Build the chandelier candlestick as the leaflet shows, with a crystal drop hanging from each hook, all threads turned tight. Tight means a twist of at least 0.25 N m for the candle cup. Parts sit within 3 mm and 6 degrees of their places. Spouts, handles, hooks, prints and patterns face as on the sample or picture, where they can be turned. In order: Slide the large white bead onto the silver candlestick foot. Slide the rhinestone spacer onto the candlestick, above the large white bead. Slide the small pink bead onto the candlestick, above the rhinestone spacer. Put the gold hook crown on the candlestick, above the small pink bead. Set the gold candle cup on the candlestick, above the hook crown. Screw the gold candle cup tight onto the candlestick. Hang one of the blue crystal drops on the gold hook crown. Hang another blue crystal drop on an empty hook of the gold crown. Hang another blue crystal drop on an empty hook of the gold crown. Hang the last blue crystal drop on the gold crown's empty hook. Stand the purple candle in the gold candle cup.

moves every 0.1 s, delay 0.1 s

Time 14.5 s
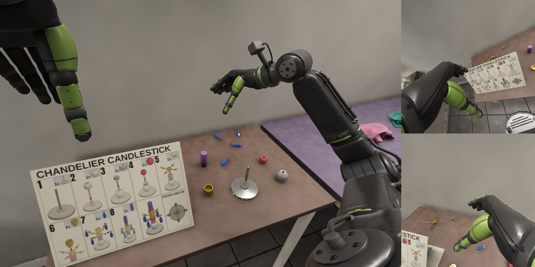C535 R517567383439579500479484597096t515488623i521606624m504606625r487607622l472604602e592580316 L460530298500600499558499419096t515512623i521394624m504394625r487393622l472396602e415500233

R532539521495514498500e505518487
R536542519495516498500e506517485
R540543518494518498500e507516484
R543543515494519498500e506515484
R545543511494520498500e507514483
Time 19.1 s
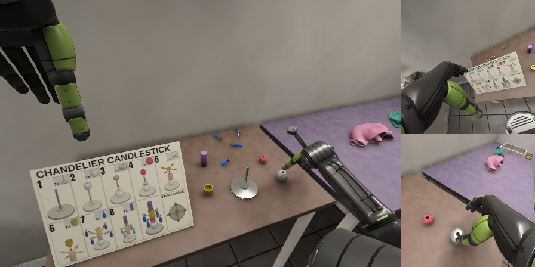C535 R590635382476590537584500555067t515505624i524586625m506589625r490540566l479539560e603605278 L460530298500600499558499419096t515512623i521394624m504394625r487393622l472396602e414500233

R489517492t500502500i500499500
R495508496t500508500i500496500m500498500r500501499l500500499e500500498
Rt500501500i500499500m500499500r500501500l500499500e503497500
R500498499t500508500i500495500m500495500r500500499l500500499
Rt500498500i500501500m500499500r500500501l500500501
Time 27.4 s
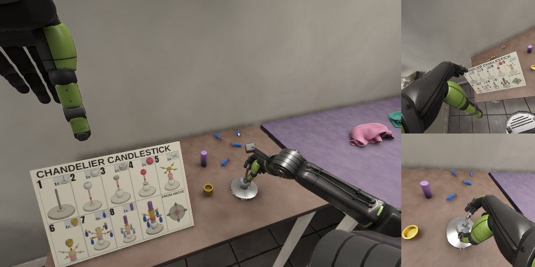C535 R544631369463592512528499596056t515512624i524583626m506582626r490539564l478540558e607595283 L460530298500600499558499419096t515512623i521394624m504394625r487393622l472396602e414500233

R500452499i500499500r500501501
R500460499499500500500r500501501
R500473499l500499501
R499486499499500500500
hold
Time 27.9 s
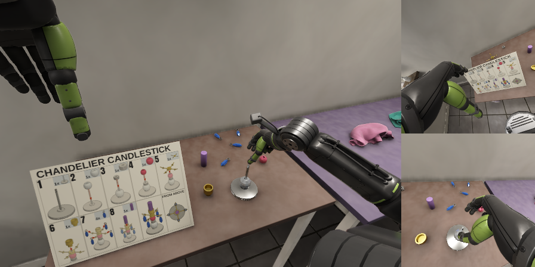C535 R544609369463592511528499596055t515512624i524582626m506582626r490540566l479540559e608588289 L460530298500600499558499419096t515512623i521394624m504394625r487393622l472396602e414500233

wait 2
R500499499
hold
R500500499
hold
R500499499
hold
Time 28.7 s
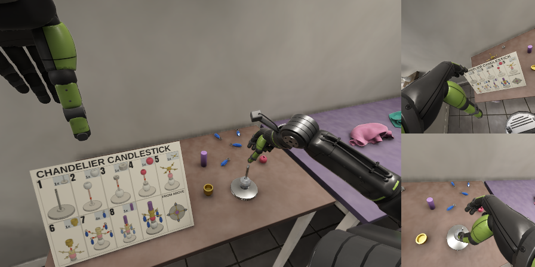C535 R544609369463592511528500596055t515512624i524582626m506582626r490540566l478539560e608588289 L460530298500600499558499419096t515512623i521394624m504394625r487393622l472396602e414500233

hold
B501498500
B503493502
B505484504
B509475506
B512467508
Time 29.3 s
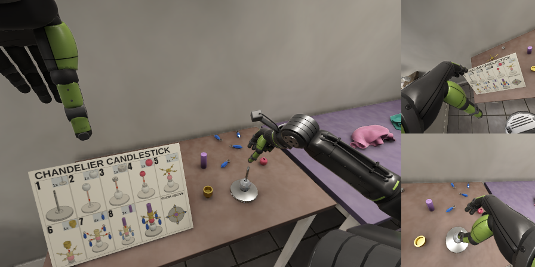C535 R544608370463592511528500596055t515512624i524582626m506582626r490540566l478539560e609588289 L460530299500600499558499419096t515512623i521394624m504394625r487393622l472396602e415500234

B515460510
B517454511
B519449512
B519447513
B520446514
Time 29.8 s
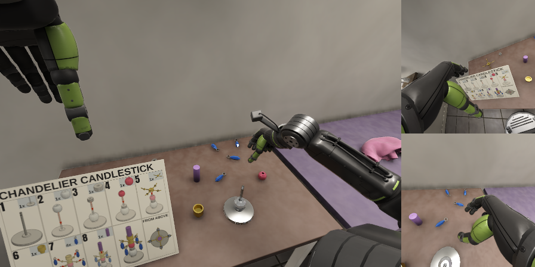C535 R544609369463592511528500596055t515512624i524582626m506582626r490540566l478539560e607588286 L460530299500600499558499419096t515512623i521394624m504394625r487393622l472396602e413500232

B520446514
B520446513
B518449512
B517454511
B515459510
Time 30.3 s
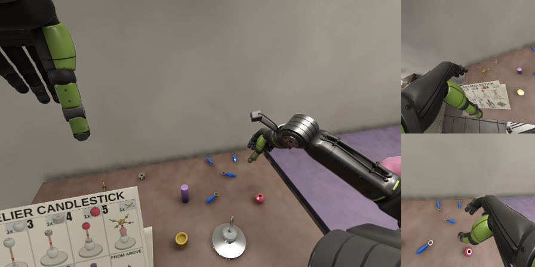C535 R544609369463592511528500596055t515512624i524582626m506582626r490540566l478539560e607587286 L460530298500600499558499419096t515512623i521394624m504394625r487393622l472396602e413500231

B512467509
B509475507
B506483504
B503491502
hold
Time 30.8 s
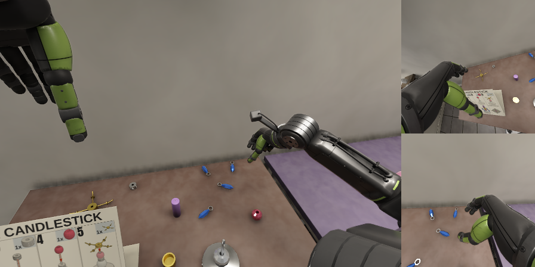C535 R543609368463592511528500596055t515512624i524582626m506582626r490540566l478539560e607587288 L459530298500600499558499419096t515512623i521394624m504394625r487393622l472396602e413500231

hold
hold
hold
hold
hold
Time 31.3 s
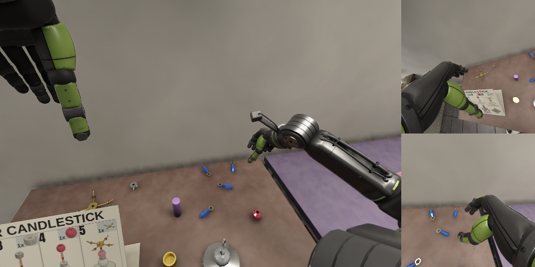C535 R544609369463592511528500596055t515512624i524582626m506582626r490540566l478539560e609588289 L460530298500600499558499419096t515512623i521394624m504394625r487393622l472396602e415500234

hold
hold
R485503497501499501500t500502500i500498500m500497500
R470509497501497503500t500505500i500495500m500494500
R458514497501496504500
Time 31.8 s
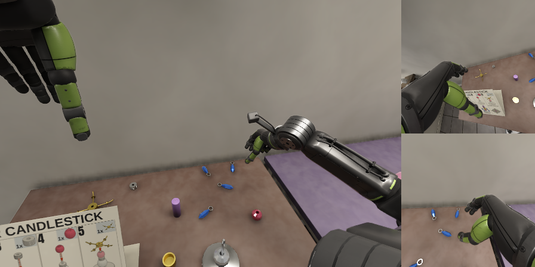C535 R540610369461592511527500596053t515512624i524581626m506581626r490540566l478539560e608587290 L460530298500600499558499419096t515512623i521394624m504394625r487393622l472396602e414500233

R455515497501496504500t500504500i500495500m500495500e494478525
R465511497501497503500t501500500i500499500m500499500e495477522
R477506497501498502500t501506499i499496499m500496499r500500499l500500499e496482516
R483504497501499502500t500503500i500498500m500499500r500500499l501500500e497485512
R484504497501499502500t500507499i500495499m500495499l501500499e497475514
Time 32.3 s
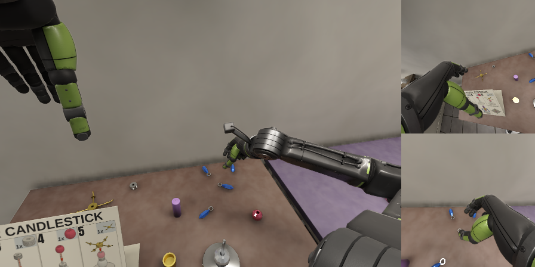C535 R522616368456589510522500598041t516519624i524575625m506574625r490540566l478539559e606577301 L460530298500600499558499419096t515512623i521394624m504394625r487393622l472396602e415500233

R488504499t499499500i500501500m500501500r500500501l501500500e496489510
R486505498500499502500t500499500i500501500m500501500e490537499
R470509497500497503500l500500501e479563500
R455514495500495504500e466559508
R448515496501495504500e462548511
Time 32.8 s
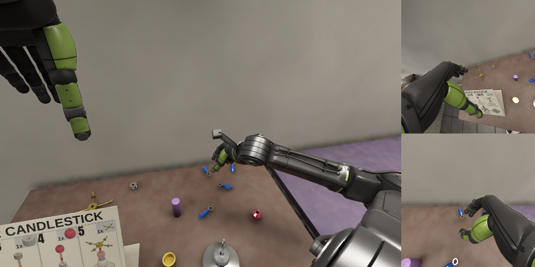C535 R511621367452587509519500598040t515520624i524574625m506574625r490540566l479539560e600585305 L460530298500600499558499419096t515512623i521394624m504394625r487393622l472396602e414500233

R448516495502495505500
R449515496502495504500
R449514497501494502500
R450512499500492499500 L501499498
R449511500500490496500
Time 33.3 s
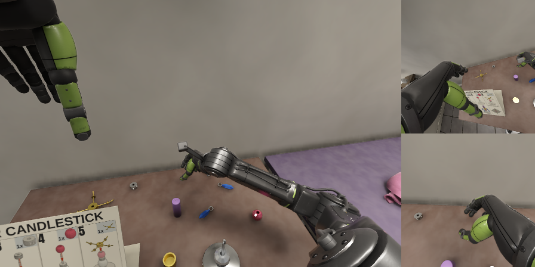C535 R483630366447584505509500600040t515520624i524574625m506574625r490540566l479539560e578607310 L460530298500600499558499419096t515512623i521394624m504394625r487393622l472396602e415500233

R451508502501488493500
R452505504501486490500
R456503504502486489500
R458502504502486489500
R461502504503487489500
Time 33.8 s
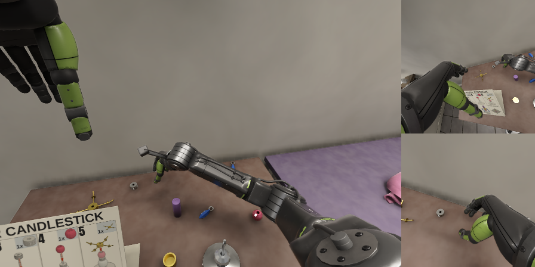C535 R459635368461592494485500599040t515520624i524574625m506574625r490540566l479539560e553610318 L461530298500600499558499419096t515512623i521394624m504394625r487393622l472396602e415500233

R461502504504487489500
R461505504504487489500
R461507503504487489500
R468513502504489491500
R477518502504492494500
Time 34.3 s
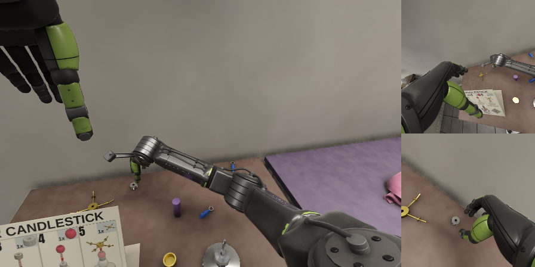C535 R439639371483598492461500592040t515520624i524574625m506574625r490540566l479539560e529603323 L461530298500600499558499419096t515512623i521394624m504394625r487393622l472396602e416500233

R487514501503496497500e485495499
Re495496501
R501499499500500500500
hold
hold
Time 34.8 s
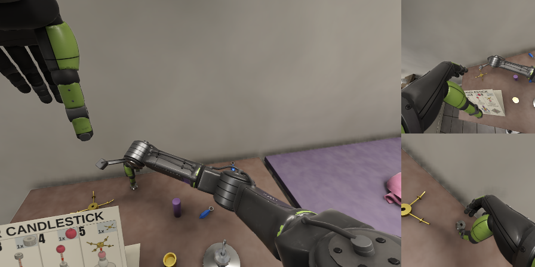C535 R434644371488599494455500590040t515520624i524574625m506574625r490540566l479539560e522601323 L461530298500600499558499419096t515512623i521394624m504394625r487393622l472396602e416500233

R500505499
R501512499
R502515498
R502514498
R501514499
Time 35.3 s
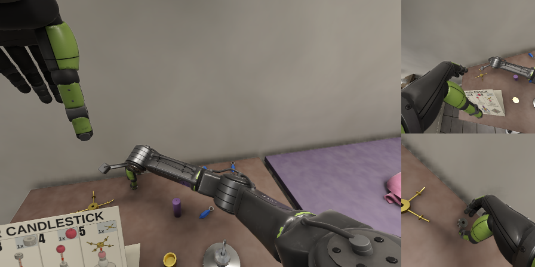C535 R435649371488599494456500590040t515520624i524574625m506574625r490540566l479539560e522602322 L461530298500600499558499419096t515512623i521394624m504394625r487393622l472396602e416500233

R500513499
R500510499
R500506499
R501504499
hold
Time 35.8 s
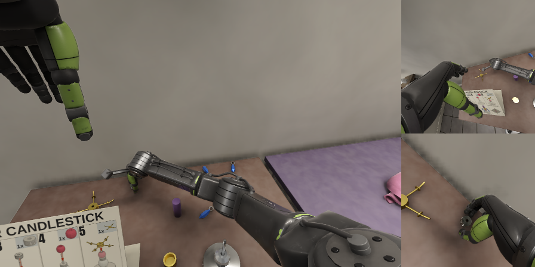C535 R435655372487599494456500590039t515520624i524574625m506573624r490540566l479539560e521604320 L461530298500600499558499419096t515512623i521394624m504394625r487393622l472396602e416500233

hold
hold
R501501498m500502501
Rt500505500i500495500m500497501
R501500498
Rm500496501
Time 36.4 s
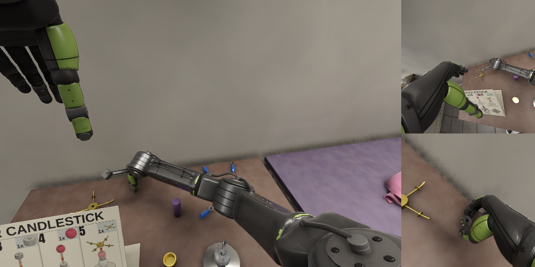C535 R435654372487599494456500590036t515521624i524572625m506573625r490540566l479539560e521604320 L461530298500600499558499419096t515512623i521394624m504394625r487393622l472396602e416500233

Rt500503500i500495500m500495500
Rt500503500m500495500
Ri500495500m500495500
Rt500503500i500495500m500495500
Rt500503500i500495500m500495500
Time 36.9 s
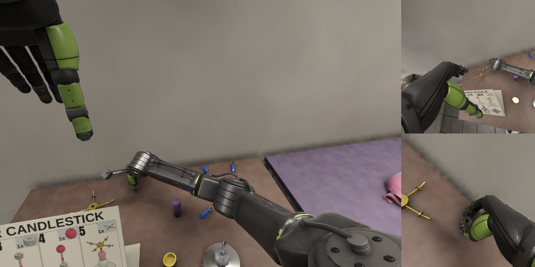C535 R435654372487599494456500590025t515526624i524565625m506567625r490540566l479539560e521604320 L461530298500600499558499419096t515512623i521394624m504394625r487393622l472396602e416500233

Rt499503500i500495500m500495500
Rt500499500i500501500m500496500
Rt500503499i499498499m500499499
Rt501512497i499495498m500497498r500500497l500501498
Rt502519494i499490497m499494497l501500497
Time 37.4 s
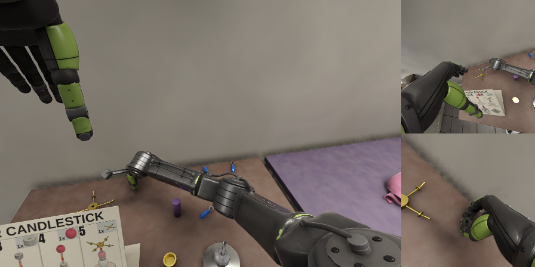C535 R435654372487599494456500590022t515527624i524563625m506564625r490540566l479539560e521604320 L461530298500600499558499419096t515512623i521394624m504394625r487393622l472396602e416500233

Rt502520494i499490497m499492497r500500497
R501498499i498490497r500500497l501500497
R502489498r500500497
R502477498500499500500r500500497l500500498
R506463495500497501500i498489497r500500497l500500498
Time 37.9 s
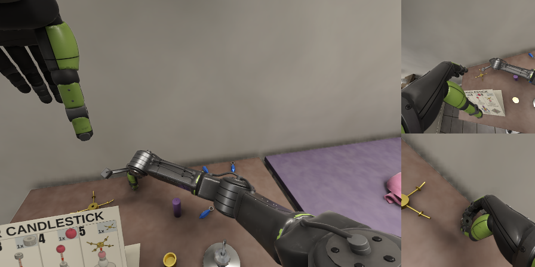C535 R435652371488599494456500590019t515529624i524562625m506563624r490540561l479539555e522604320 L461530298500600499558499419096t515512623i521394624m504394625r487393622l472396602e416500233

R513456490500494501500
R522454485499490502500r500501497l500501498
R528457481498486502500
R532459479497484502500e540488511
R533461478497484502500r500501498l500501498
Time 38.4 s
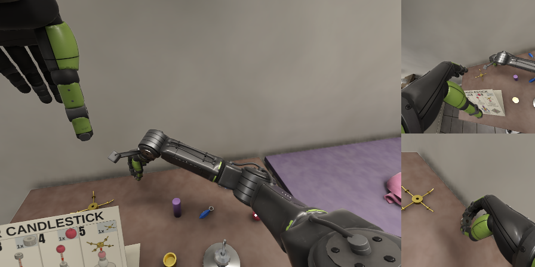C535 R445630364486599490441500581019t515529624i524562626m506563624r490541558l479540553e535601325 L461530298500600499558499419096t515512623i521394624m504394625r487393622l472396602e416500233

R534460478497484503500
R534461477497483503500
R534461476497483502500r499502499l500501499
R534461476497483502500
R534461477496483501500
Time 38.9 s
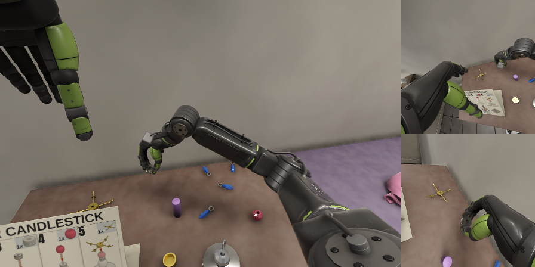C535 R463610352486597482420499560019t515529624i524562626m506563624r490542556l478542551e555594328 L461530298500600499558499419096t515512623i521394624m504394625r487393622l472396602e415500233

R534461477496483501500
R533463476496483501500
R534467475497482501500
R535477473498481501500
R535490471500481500500
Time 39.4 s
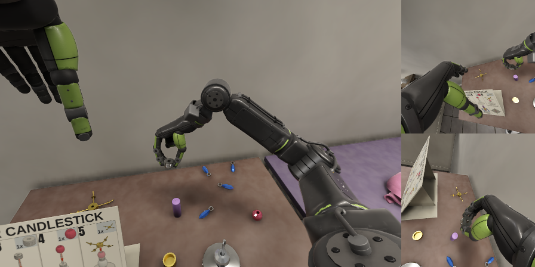C535 R481592340491596473405500532019t515529624i524562626m506563624r490543556l478542551e568585328 L460530298500600499558499419096t515512623i521394624m504394625r487393622l472396602e415500233

R534507469502481499500
R533520468504481499500
R531528468504482500500
R530532468505483500500
R529533469506483500500e541472474
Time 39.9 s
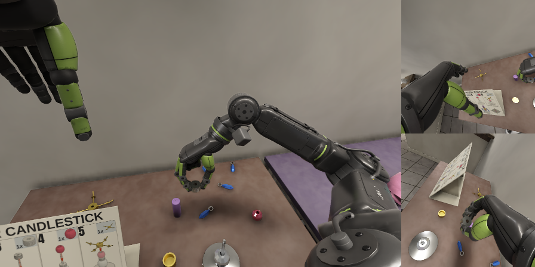C535 R499600324500597478400500498019t515529624i524562626m506563624r490543556l478542551e587582319 L460530298500600499558499419096t515512623i521394624m504394625r487393622l472396602e415500233

R529532470506483501500e539448475
R525527474504486501500
R519522479503489500500e512435490
R511513488502494500500e505462494
Re502486497
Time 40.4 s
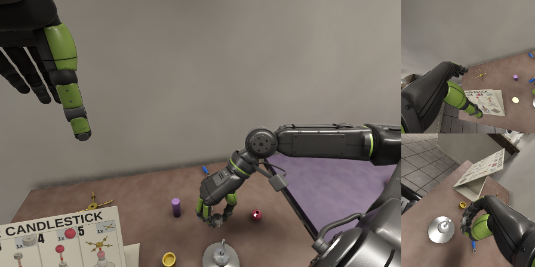C535 R512615311505599486404501472019t515529624i524562626m506563624r490543556l478542551e603555309 L460530299500600499558499419096t515512623i521394624m504394625r487393622l472396602e414500233

hold
hold
R502502492
R504506485
R505505482i498488496m500493498
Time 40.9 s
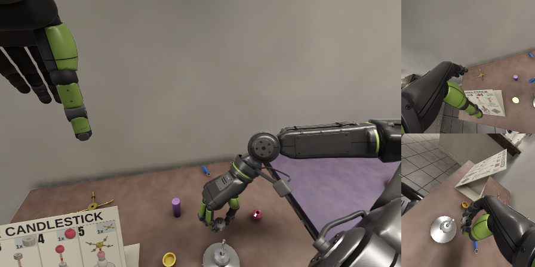C535 R513616309504599487404500472019t515529624i524562626m506563624r490543556l478542551e603551307 L460530299500600499558499419096t515512623i521394624m504394625r487393622l472396602e415500233

R505503483
R504503487
R502503492
R501504496
R500504498
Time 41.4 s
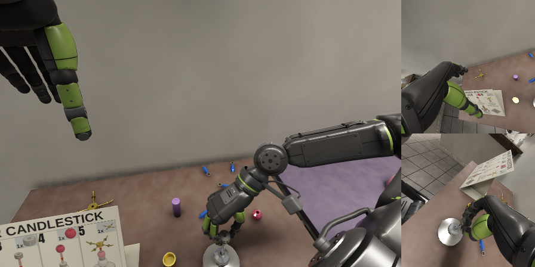C535 R515619303504599487404500472019t515529624i524562626m506563625r490543556l478542551e603543306 L460530299500600499558499419096t515512623i521394624m504394625r487393622l472396602e415500234

R499505498
R499506498
hold
hold
R500499499
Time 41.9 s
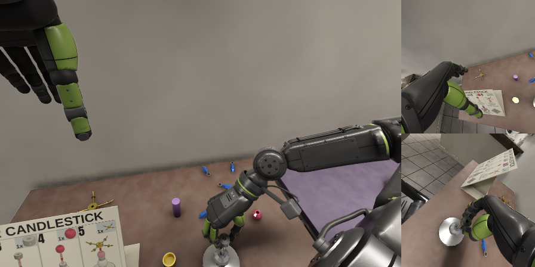C535 R515622303504599486404500472019t515529624i524562626m506563625r490543556l478542551e603545306 L460530299500600499558499419096t515512623i521394624m504394625r487393622l472396602e415500233

hold
R500501499
R499511499
R499522498
R500528498
R500528499
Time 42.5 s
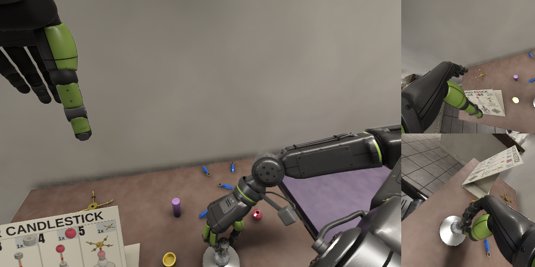C535 R515628303504599486404500472019t515529624i524562626m506563625r490543556l478542551e603550308 L460530299500600499558499419096t515512623i521394624m504394625r487393622l472396602e415500233

R499523499
R499516498t501513497i499491497m500495499
R500508498t500505499i500497499m500498499
R500503498t500499500i500501500m500501500
Rt500497500i499504500m500503500
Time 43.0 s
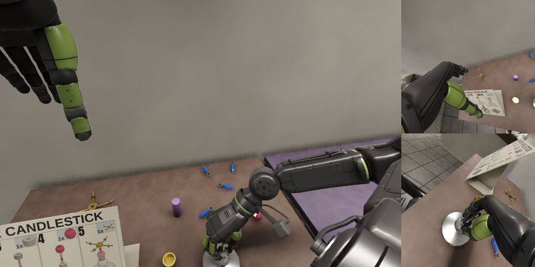C535 R515638303504599486404500472020t514528624i524562626m506564625r490543556l478542551e603560308 L460530298500600499558499419096t515512623i521394624m504394625r487393622l472396602e415500233

Rt501495500i499505500m500505500
Rt501492500i500512500m500509500r500498504l500498504
Rt501495500i500509500m500507500r500499504l500499503
Ri500505500r500498507l501498506
R499490499m501501500
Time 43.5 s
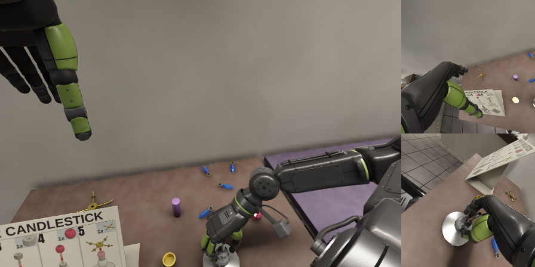C535 R515638303504599486404500472037t515521624i524573626m506573625r490542559l478541554e603561308 L460530299500600499558499419096t515512623i521394624m504394625r487393622l472396602e415500233

R499474499r500500504l500500503
R500458499r500500502l500500502
R500448499r500500502l500500502
R499445499l501499502
R499444499r500500502
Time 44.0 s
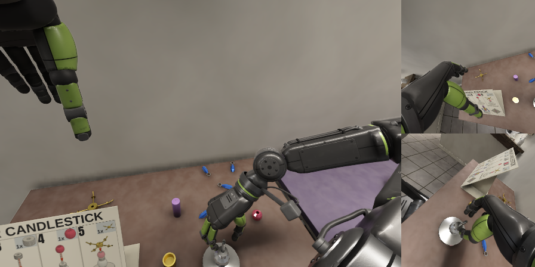C535 R515620303504599487404500472038t515521624i523573626m507573625r490541565l478540558e603545307 L460530298500600499558499419096t515512623i521394624m504394625r487393622l472396602e415500233

R500449498
R500456498
R500469499
R499485499
hold
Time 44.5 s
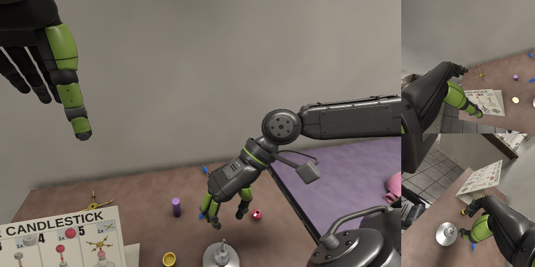C535 R515598303504599487404500472038t515521624i523573626m507573625r490541566l479539559e605533298 L460530299500600499558499419096t515512623i521394624m504394625r487393622l472396602e415500234

hold
hold
hold
hold
R499499499501499501500
R497500501501498501500
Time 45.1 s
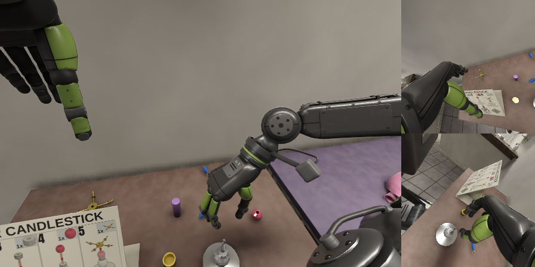C535 R515598303504599487404500472038t515521624i523573626m507573625r490541566l479539559e605533298 L460530299500600499558499419096t515512623i521394624m504394625r487393622l472396602e415500233

R495501502502496501500
R492503504502494502500
R490503507503493503500
R488504510504493504500
R487505513505494505500
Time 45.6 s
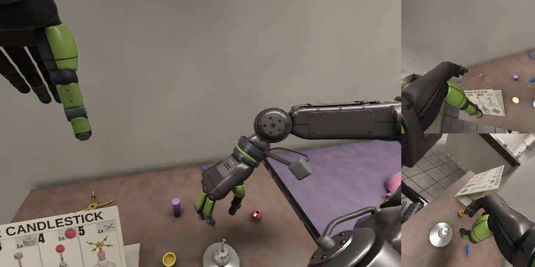C535 R511599306501600491407498463038t515521624i523573626m507573625r490541566l479539559e604540304 L460530299500600499558499419096t515512623i521394624m504394625r487393622l472396602e415500233

R488505516505496506500
R490506520505498507500e497547508
R494508525505502507500e499554501 Le500501501
R499511529505506506500e500556494
R508515531504511505500e500554485
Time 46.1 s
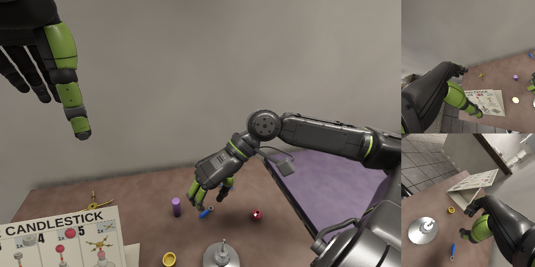C535 R506604318489599500409490460038t515521624i523573626m507573625r490541566l479539559e602564309 L460530299500600499558499419096t515512623i521394624m504394625r487393622l472396602e415500233

R517518532503514503500e502553477
R528522531501517501500e503548470
R536526529500519499500e504542465
R544529524498520497500e504535462
R549529517497520495500e504528462
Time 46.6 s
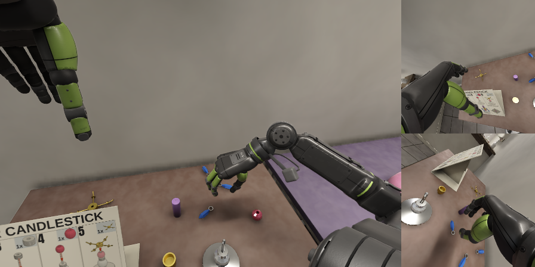C535 R520616336487599506401488488038t515521624i523573626m507573625r490541566l479539559e604591295 L460530298500600499558499419096t515512623i521394624m504394625r487393622l472396602e415501233

R549527510497518494500e503521464
R547525504497517494500e502515467
R540520500497514494500e502510472
R531515497497510495500e501507480
R520508498498506496500e501504488
